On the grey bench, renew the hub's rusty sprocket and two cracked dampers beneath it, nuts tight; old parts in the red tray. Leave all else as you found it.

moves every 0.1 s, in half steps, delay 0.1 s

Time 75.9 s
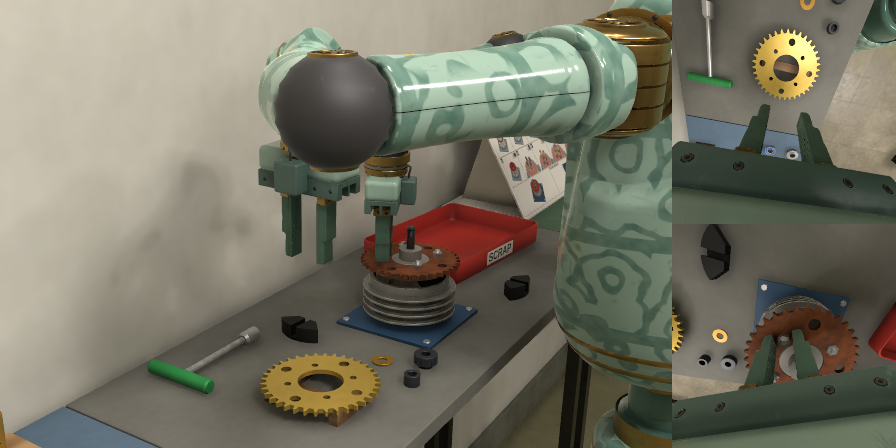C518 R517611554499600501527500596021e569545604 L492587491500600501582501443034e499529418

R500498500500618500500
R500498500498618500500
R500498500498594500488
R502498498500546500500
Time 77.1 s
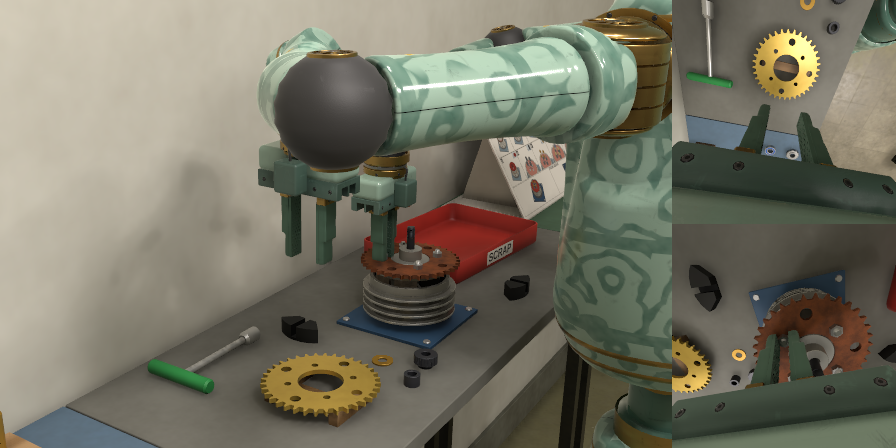C518 R516611554499600500555500584012e568543604 L492587491500600502582501443034e499529418

R500500500500382500500
R502500500500382500500
R502500500500380500500
R502500500500380500500
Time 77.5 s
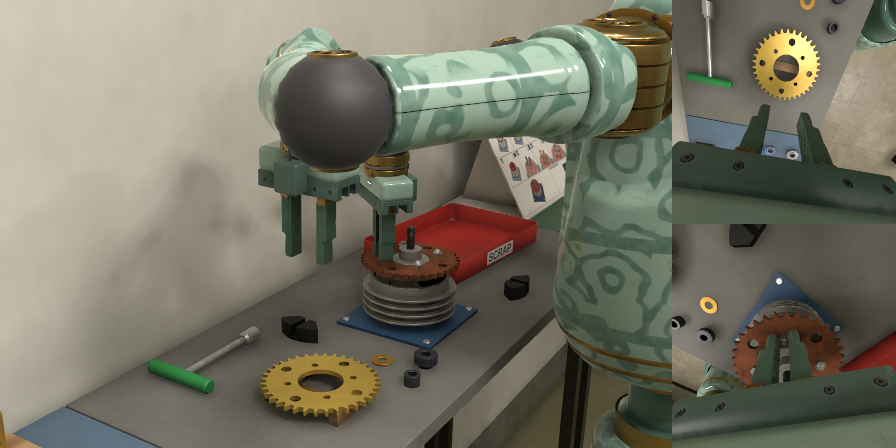C518 R516611554499600500471500596012e569547604 L492587491500600501582501443034e499529418

R500500500500382500500e507528497
R500500500500382500500
R500500500500380500500
R500500500500380502500
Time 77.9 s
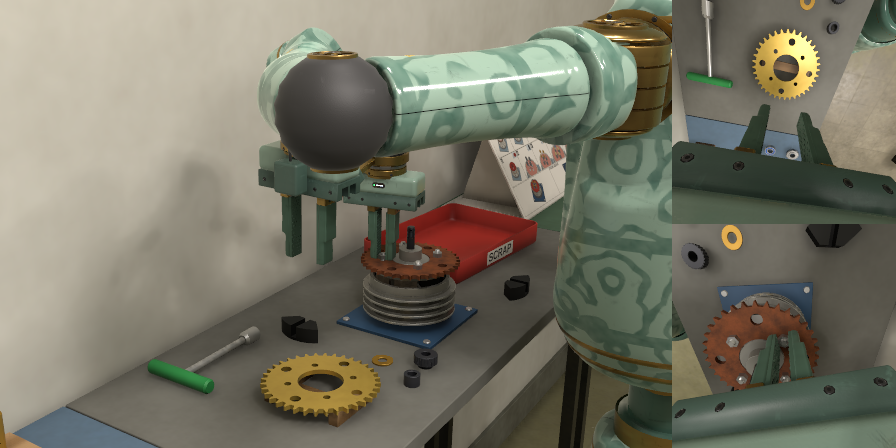C518 R516611554500600500408500539012e570553603 L492587491500600501582501443034e499529418

R502500500500382502500
R502500500500382500500
R502500500500382500500
R500500500500380500500e508526491
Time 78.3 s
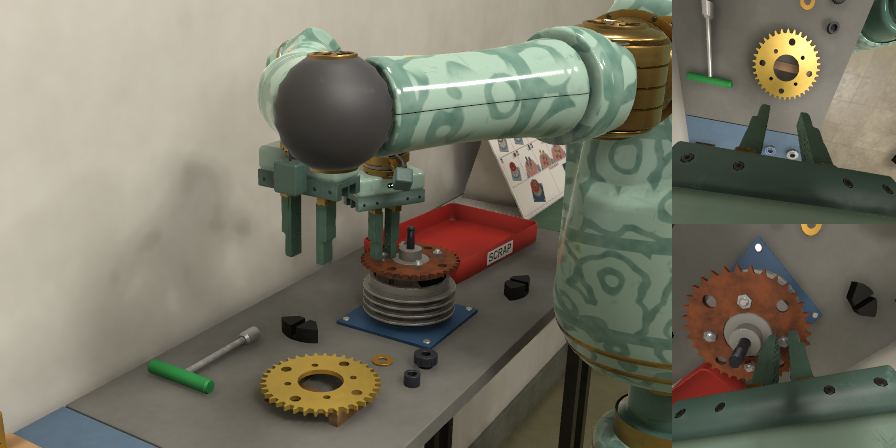C518 R516611554500600500416500445012e572557602 L492587491500600502582501443034e499529418

R500500500500380500500
R502500500500382500500
R502500500500382500500
R502500500500380500500
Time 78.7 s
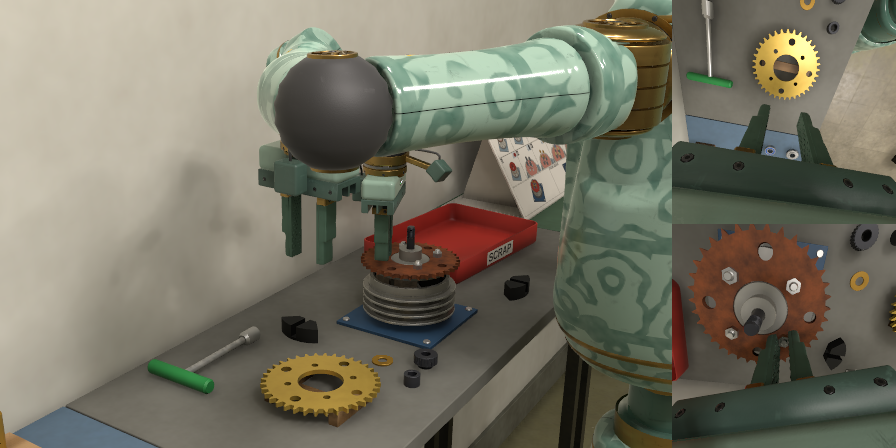C518 R516611554500600500488500401012e573561601 L492587491500600502582501443034e499529418

R502500500500380500500
R500500500500382500500e506524489
R500500500498408500500
R502500500498454500500
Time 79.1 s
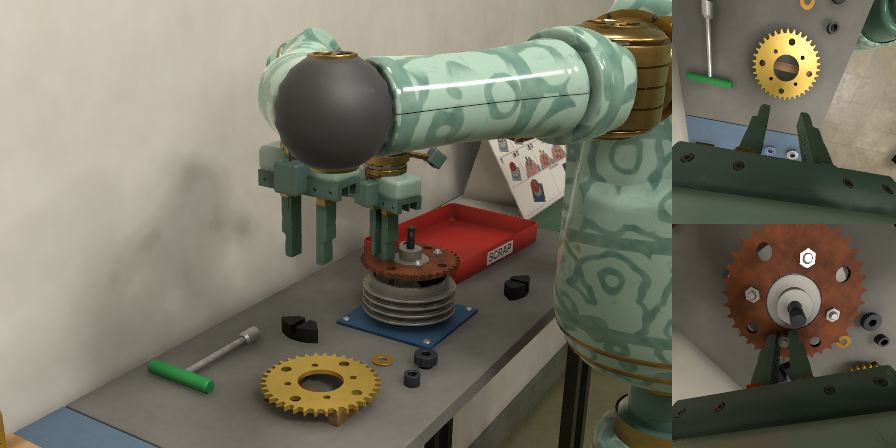C518 R516611554499600501567501426012e574565599 L492587491500600501582501443034e499529418

R502500500500488500500
hold
R502500500500500500500
R502500500500500500510
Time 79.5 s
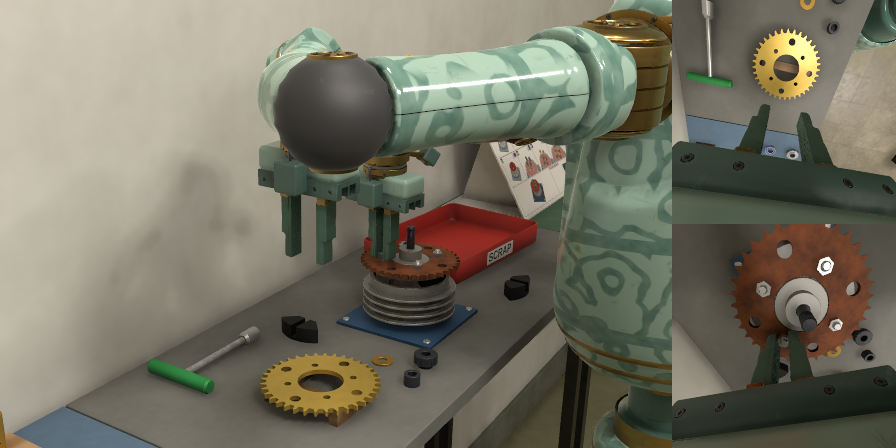C518 R516611554499600500575501434012e574566598 L492587491500600502582501443034e499529418

R502500500500500500509
hold
hold
R500498498500526500500
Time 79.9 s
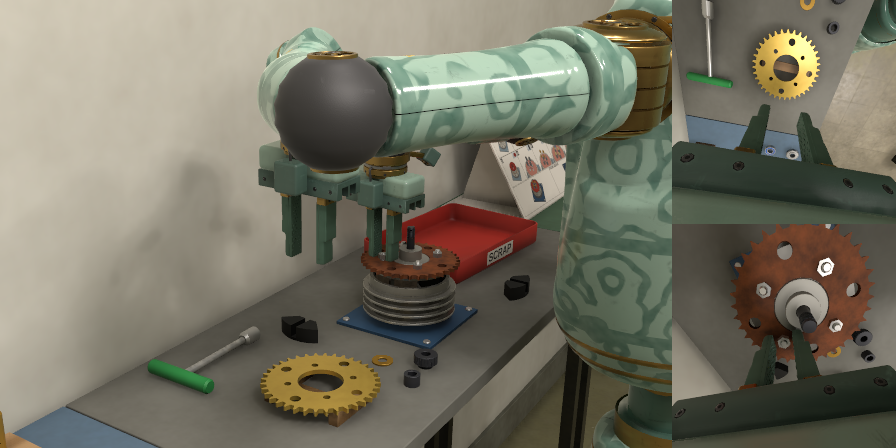C518 R517611555499600500575501434021e574566598 L492587491500600501582501443034e499529418

R500498500500572500500
R500498500500606500500
R500498500500616500500e497484508
R500500500500620500500
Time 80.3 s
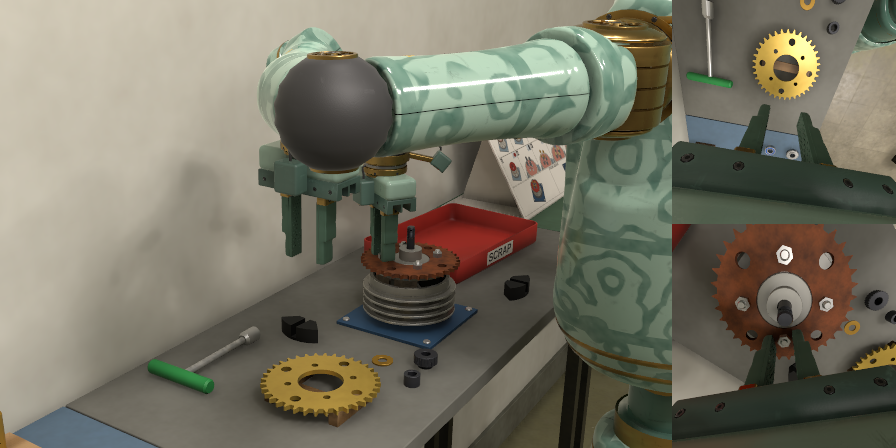C518 R516611554499600500529500404021e573564600 L492587491500600501582501443034e499529418

R500500500500620500500
R502500498500618500500
R502498500500618500500
R500498500500618500500
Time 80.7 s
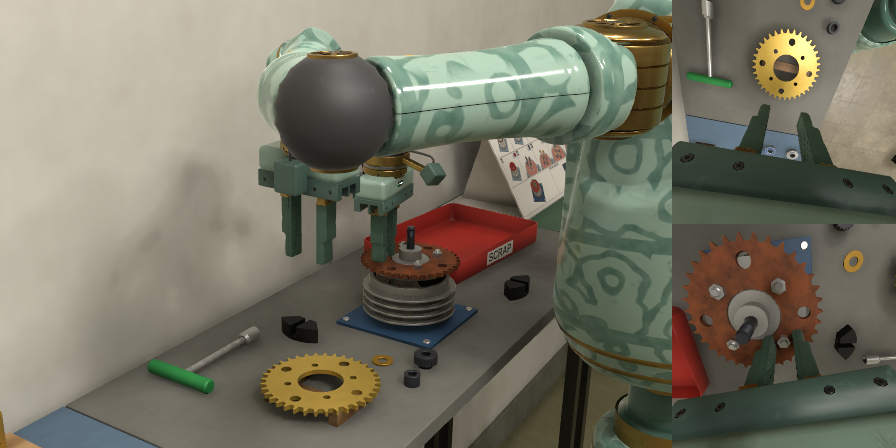C518 R517611554499600500445500416021e572560601 L492587491500600501582501443034e499529418

R500498500500618500500e495484503
R502498500500618500500
R502498500500620500500
R500500500500620500500
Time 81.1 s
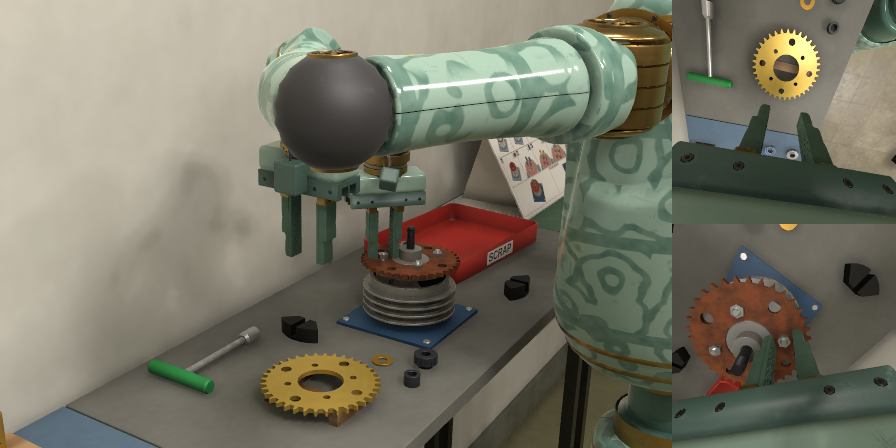C518 R516611555499600500403499477021e572556603 L492587491500600501582501443034e499529418

R500500498500620500500
R500498498498618500500
R502498500498618500500
R502498502500620500500e495482503
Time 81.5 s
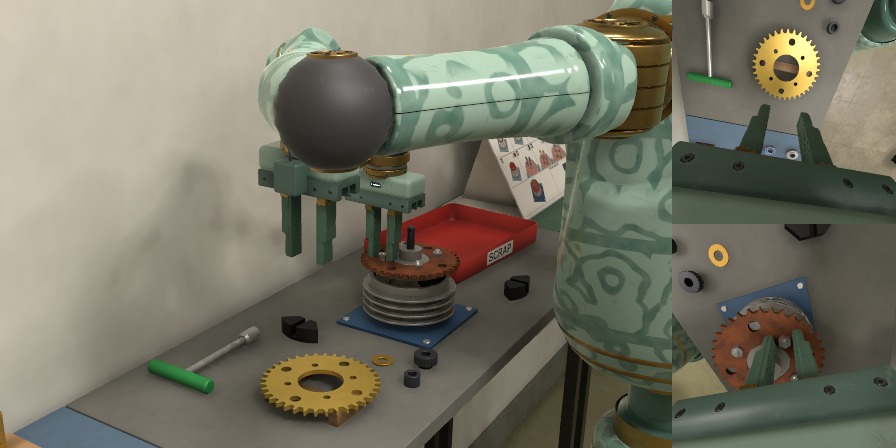C518 R516611554499600500420499560021e570551604 L492587491500600501582501443034e499529418

R502498500500620498500
R500498498500618500500
R500500498500618500500
R500500498500618500500
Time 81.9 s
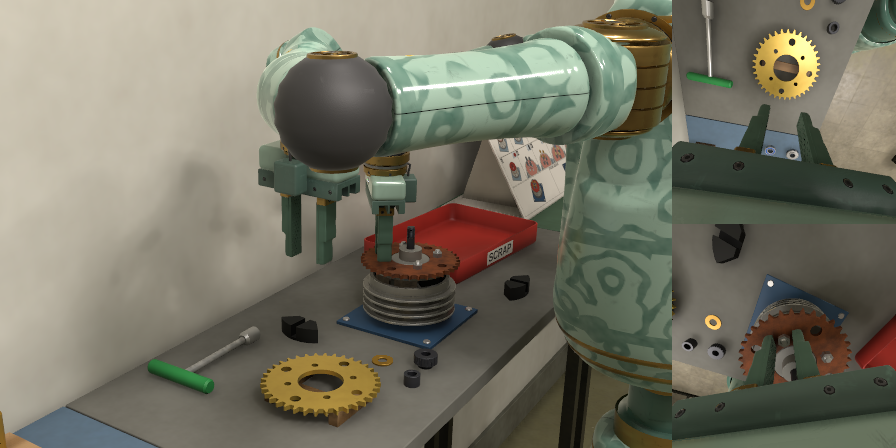C518 R516611554499600501505499600021e569546604 L492587491500600501582501443034e499529418

R500498500498620500500
R502498500498618500500
R502498500500620500500
R500498500500594500488e496486497
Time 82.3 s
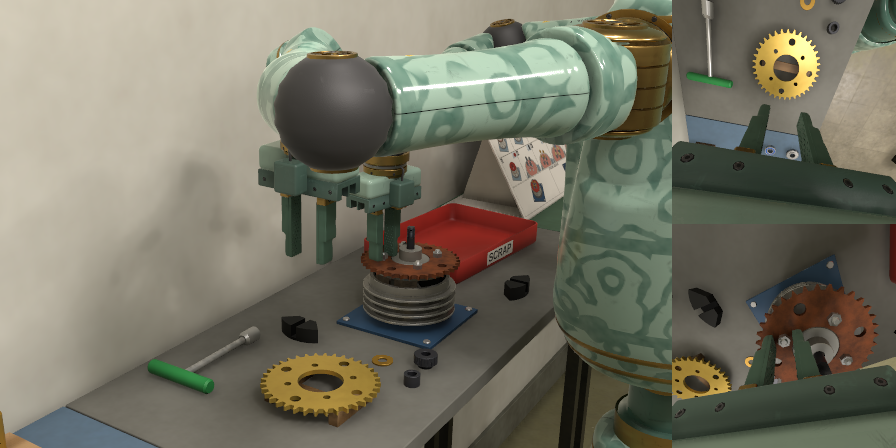C518 R516611555499600500580500560021e568540604 L492587491500600501582501443034e499529418

R500498498500546500500
hold
R502500500
R502500500500474500497
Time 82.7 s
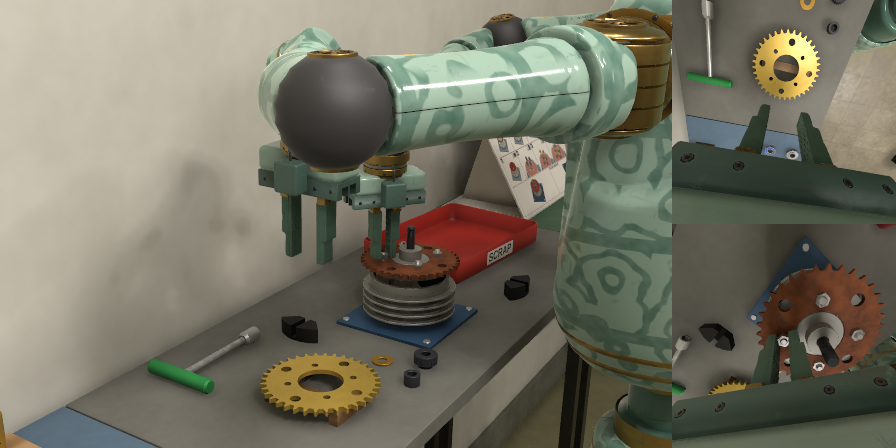C518 R516610554499600500595501532012e567538604 L492587491500600501582501443034e499529418

R502500500500428500497
R502500500500394500497
R500500500500382500505
R500500500500380500500
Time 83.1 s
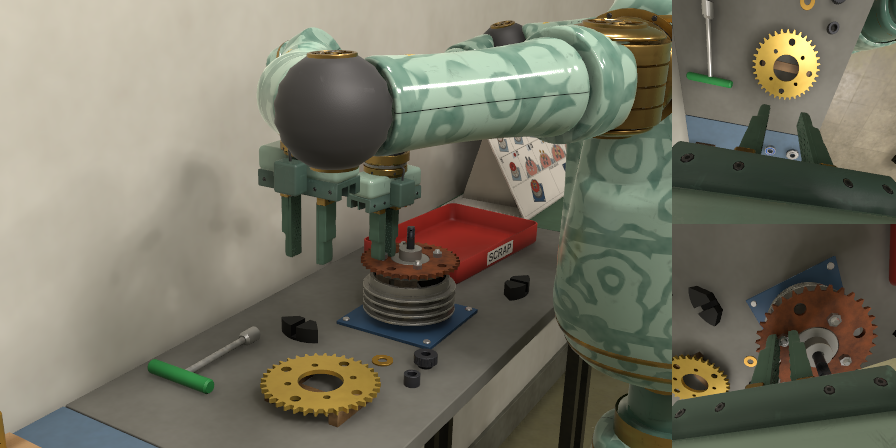C518 R516610554499600500563500577012e568541604 L492587491500600501582501443034e499529418

R500500500500382500500
R500500500500382500500
R500500500500380500500
R500500500500380500500
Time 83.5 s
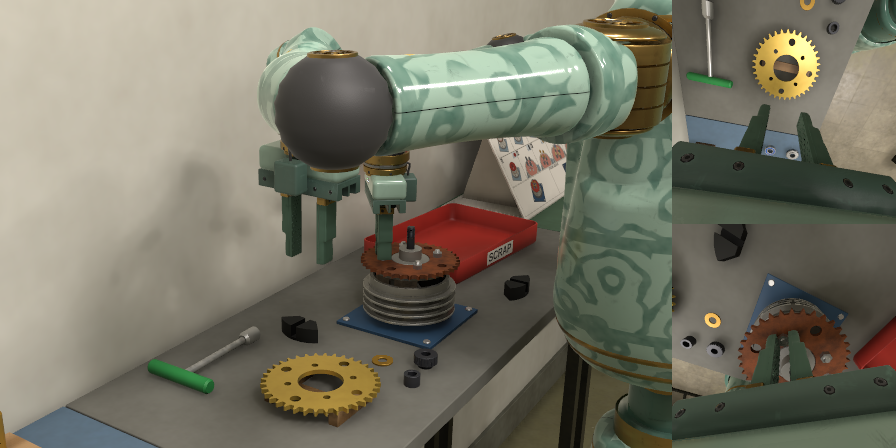C518 R516610555500600500481499598012e569546604 L492587491500600501582501443034e499529418

R500500498500382500500
R500500498500382500500e509530497
R500500498498382500500
R500500500498380500500
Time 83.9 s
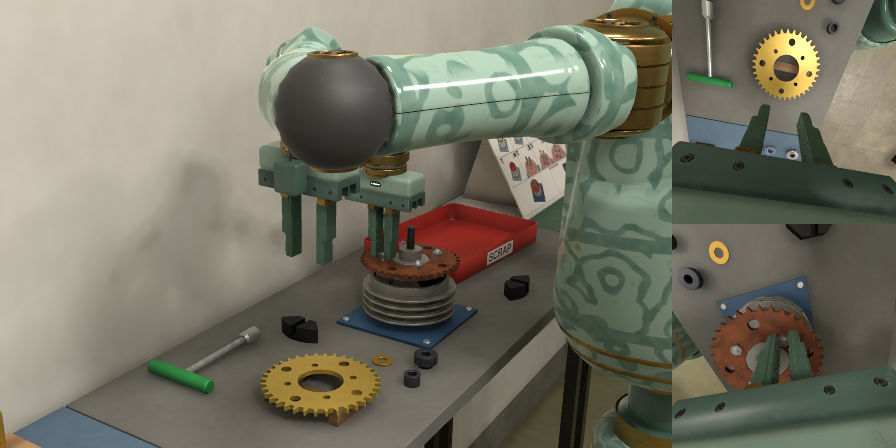C518 R516610554500600501413499549012e570551603 L492587491500600501582501443034e499529418

R500500500500380502500
R502500500500382502500
R502500500500382500500
R502500500500380500500
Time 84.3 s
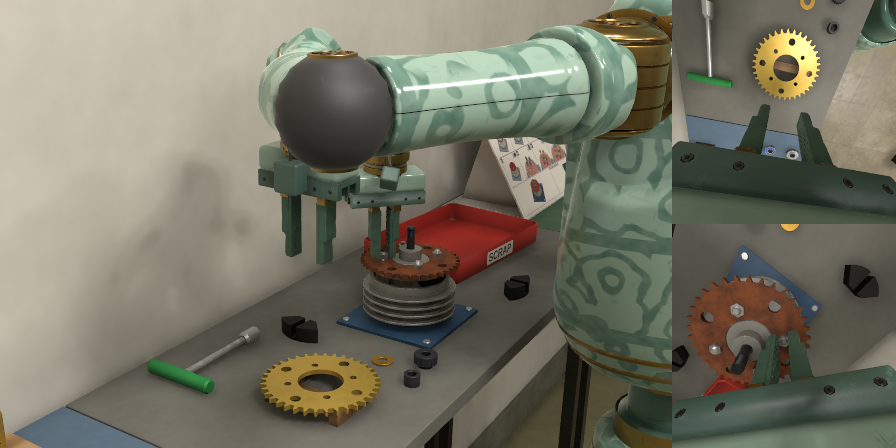C518 R516610554499600500403499475012e571556603 L492587491500600502582501443034e499529418

R502500500500380500500
R502500500500380500500e506526491
R502500500500382500500
R502500500500382500500
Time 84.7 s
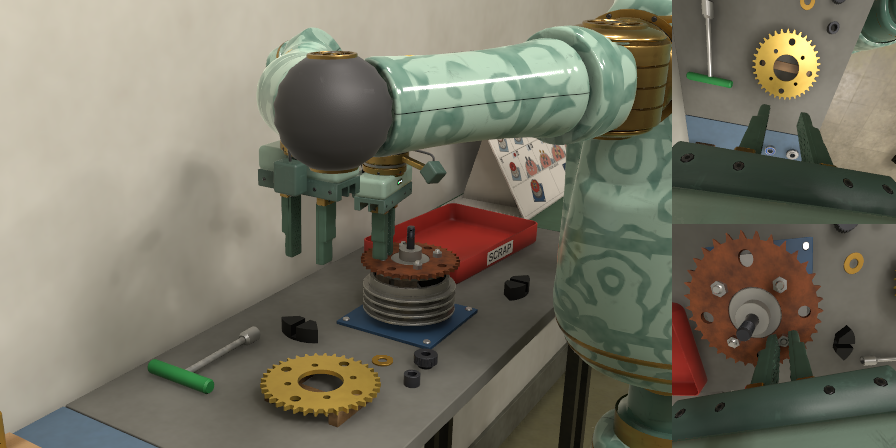C518 R516610554500600500467500405012e572560601 L492587491500600501582501443034e499529418

R502500500500382500500
R502500500500380500500
R502500500500380500500
R502500500500408500500e506520489
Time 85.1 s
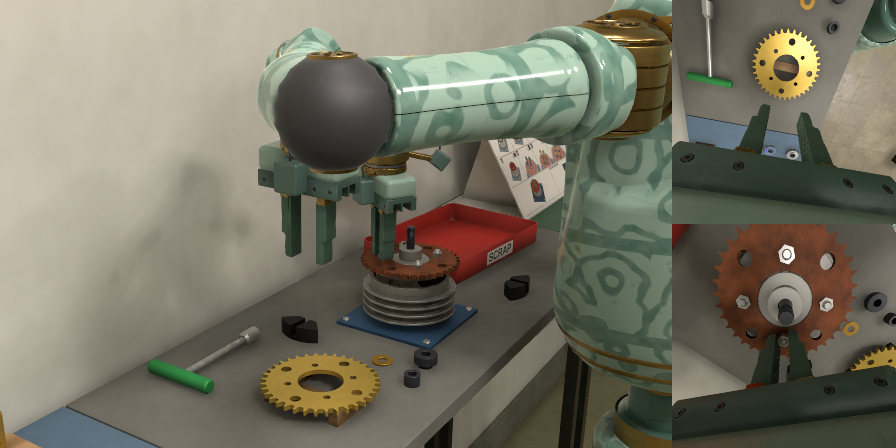C518 R516610554500600500552500414012e573564599 L492587491500600502582501443034e499529418

R502500500500454500500
hold
hold
R502500500500500500510
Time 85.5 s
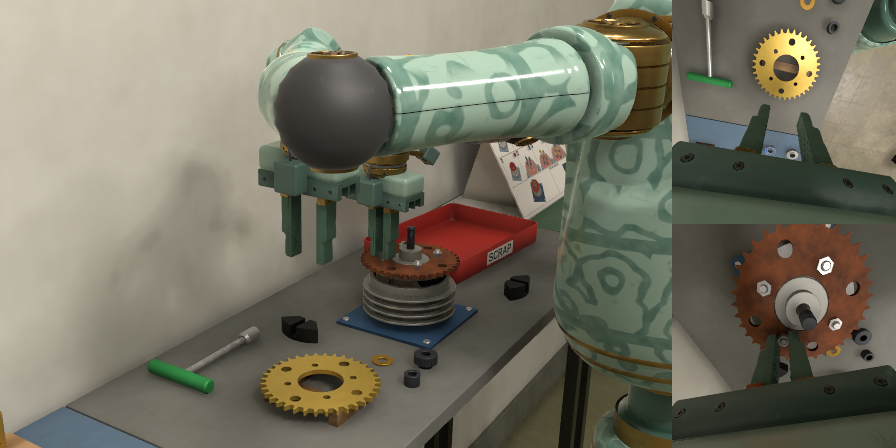C518 R516610554499600500575501434012e574566598 L492587491500600502582501443034e499529418

R502500500500500500509
R502500500500508500500
R500500500500550500500
R500498500500594500500
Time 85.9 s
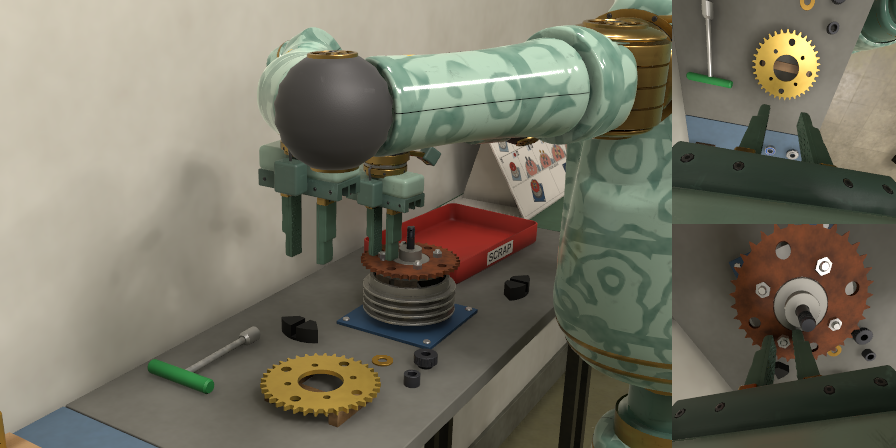C518 R517610555500600500574500433021e574566598 L492587491500600501582501443034e499529418

R500498500500614500500
R500498498500618500500
R502500498500620500500e497484508
R502498500500620500500
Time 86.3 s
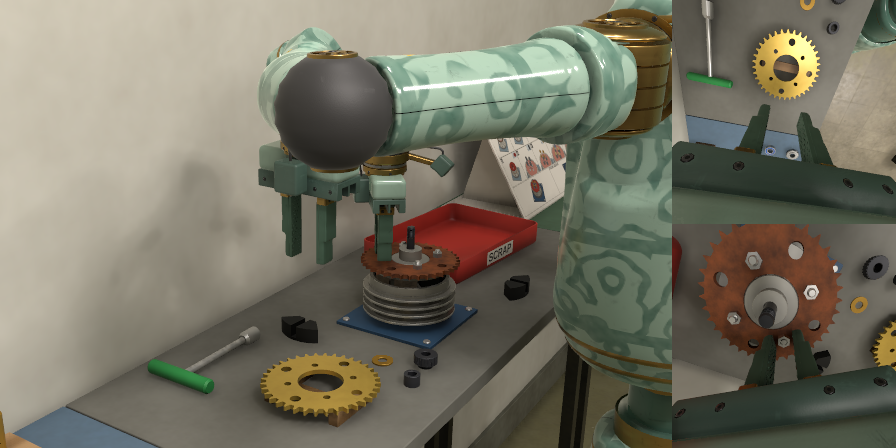C518 R516610554500600500497500400021e573562600 L492587491500600501582501443034e499529418

R500498500500618500500
R500498500500618500500
R500500500500620500500
R502498500500620500500e495484505
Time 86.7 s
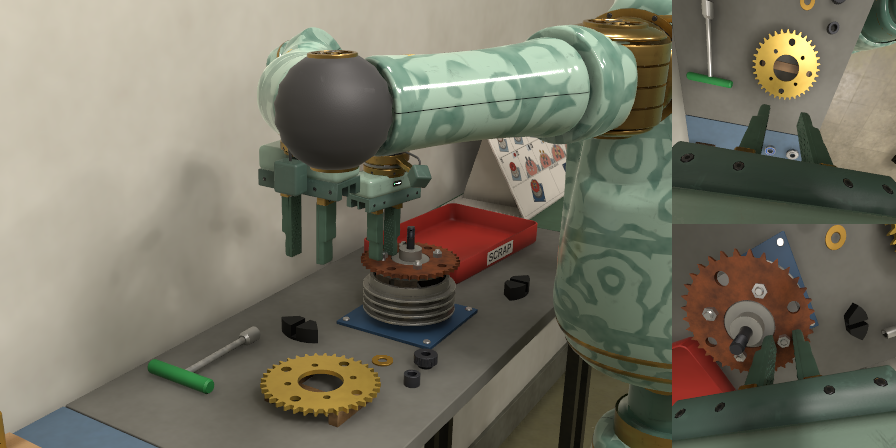C518 R516610554499600500429500430021e572558602 L492587491500600501582501443034e499529418

R502498500500618500500
R502500498500618500500
R500500498500618500500
R500498500500618500500
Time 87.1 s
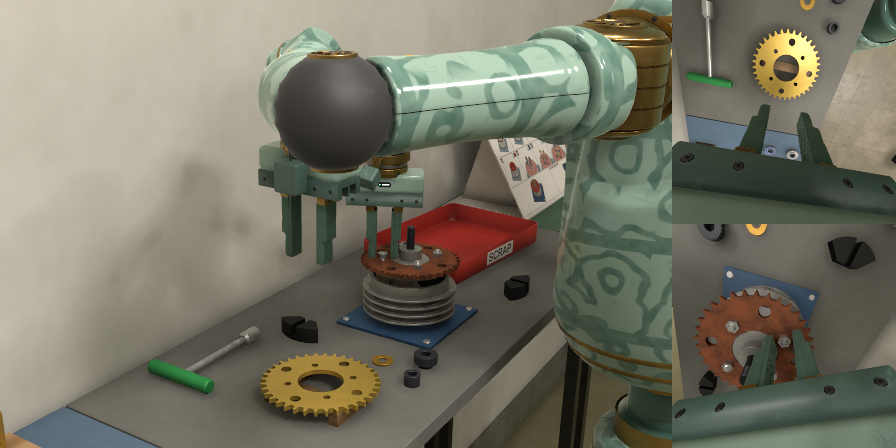C518 R517610554499600500402499521021e571554603 L492587491500600501582501443034e499529418

R500498500500618500500
R502498500498620500500
R502498500498620500500e496484501
R500498500500618500500
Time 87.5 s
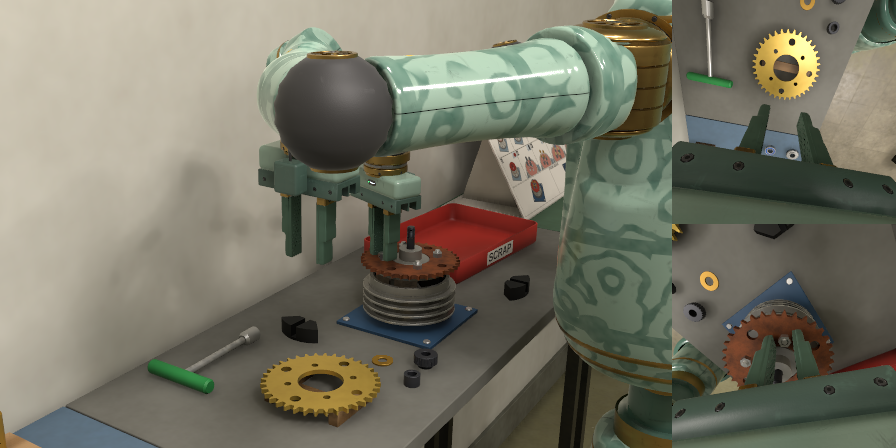C518 R517610555499600500453499588021e570549604 L492587491500600501582501443034e499529418

R500500498500618500500
R500500500500618500500
R502498500498618500500
R502498500498618500500
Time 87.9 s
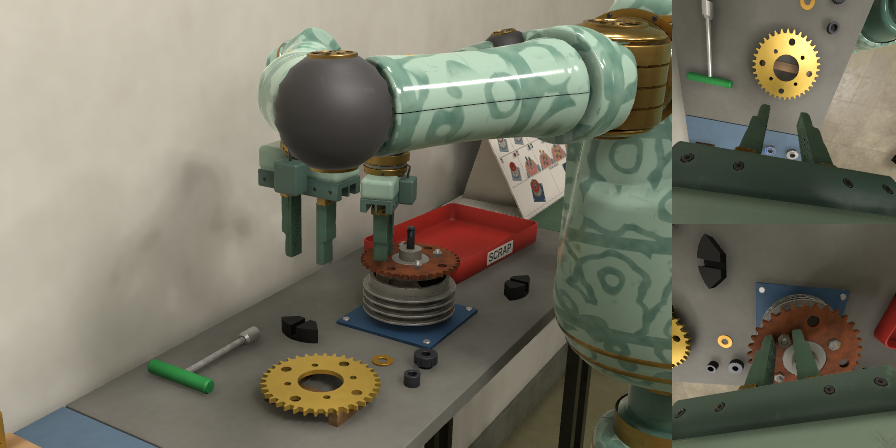C518 R516610555499600501537500593021e569544604 L492587491500600501582501443034e499529418

R502500500500618500500
R500500500500612498488
R500498498500570500500
R500498498500526500500
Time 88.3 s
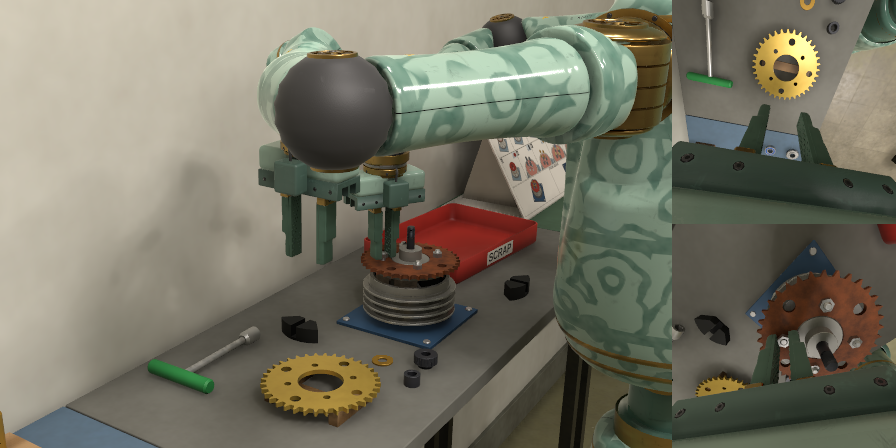C518 R516610555500600500593500537012e567538604 L492587491500600501582501443034e499529418

hold
R500498500500492500497
R502498500500450500497
R502498500500406500497
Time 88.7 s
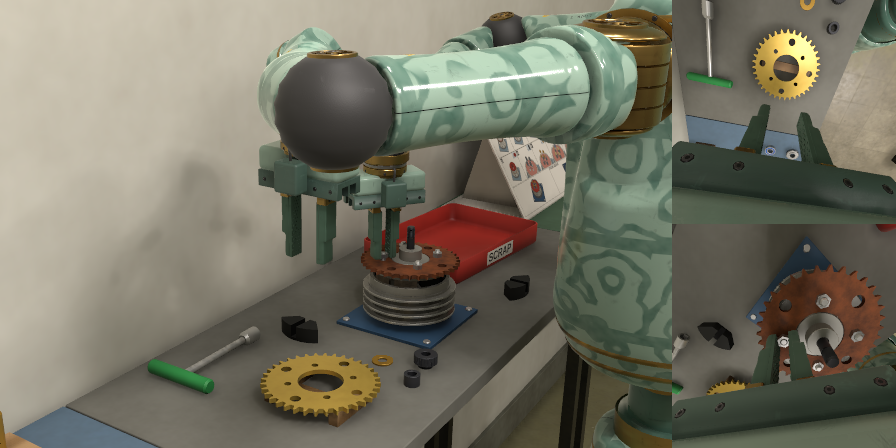C518 R516610554500600500594500534012e567538604 L492587491500600501582501443034e499529418

R500498500500386500505
R500498500500382500500e508532501
R500498500500382500500
R500498500500380500500
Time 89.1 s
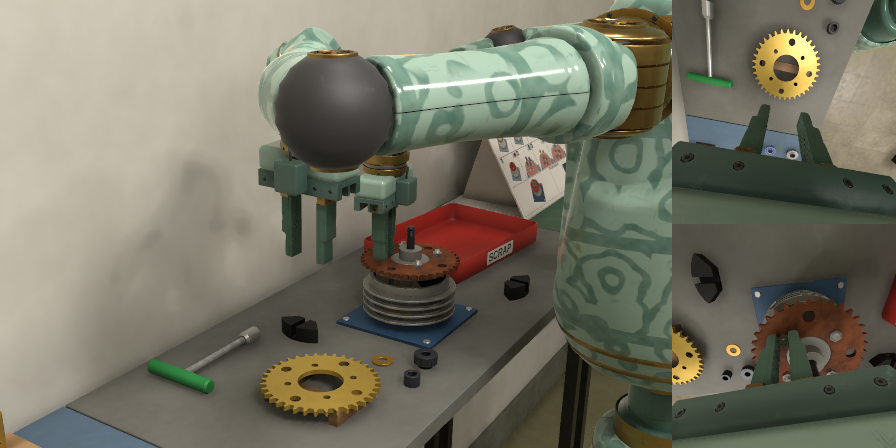C518 R516610555500600501535500594012e568543604 L492587491500600502582501443034e499529418

R500498500500380500500
R502498500500380500500
R502498500498382500500
R502498498498380500500
